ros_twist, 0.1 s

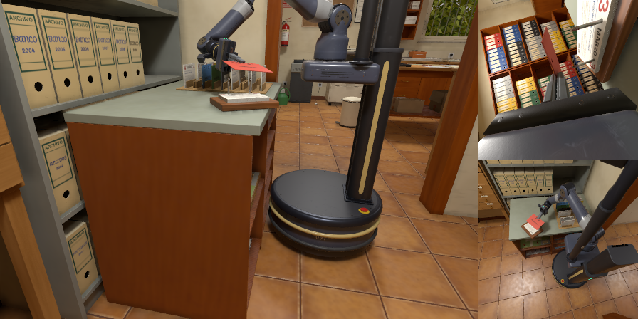R 366 412 918, -80 56 -22, 21 -9 -97, 1. Base. Camera 74 1410 968, 26 -89 -38, -96 -29 1

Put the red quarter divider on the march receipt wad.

twist: {linear: {x: -0.003, y: 0.114, z: -0.097}, angular: {x: 0.19, y: 0.43, z: -0.24}}
gripper: {position: 0.000}
cmd_vel: {linear: {x: 0.000, y: 0.000}, angular: {z: 0.00}}
